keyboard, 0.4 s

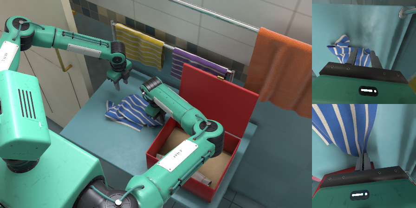R 7 1300 821, 17 98 -11, 64 -3 77, 2. L -174 1240 975, 0 100 -1, 64 1 77, 41. Base. Camera 1328, -1 82 57, 100 1 0

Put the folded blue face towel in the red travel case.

R> d15 r3 s11 k2 l4 x2
